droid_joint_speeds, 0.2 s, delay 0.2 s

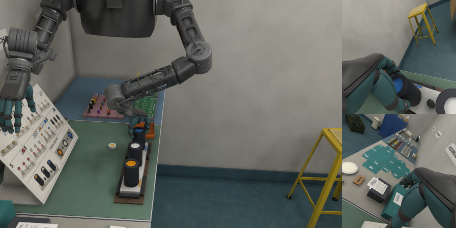R joints 45 12 -24 85 14 -88 22, 679 -162 1163, 0 0 -100, 100 0 0, 96, tips 15 -12 123, 21 106 124, 4 106 125, -13 107 122. L joints 62 25 -100 92 81 -103 -150, 356 132 928, -1 0 -100, 74 -67 -1, 57, tips 14 -9 124, 24 -81 125, 6 -81 126, -11 -43 56. Torso joints 529. Base. Camera 1442 264 1626, -88 0 -48, -3 100 5

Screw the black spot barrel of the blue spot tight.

[0.00, 0.00, 0.00, 0.00, 0.00, 0.00, 0.00, 0.00, 0.000, 0.000, 0.000, 0.000, 0.000, 0.000, 0.000, 0.000, 0.000, 0.000, 0.000, 0.000, -0.20, 0.20, 0.36, -0.13, 0.35, 0.22, 0.78, 0.28, 0.000, 0.000, 0.000, 0.000, 0.000, 0.000, 0.001, 0.006, 0.002, -0.002, -0.001, 0.011, 0.000, 0.000, 0.000, 0.00]
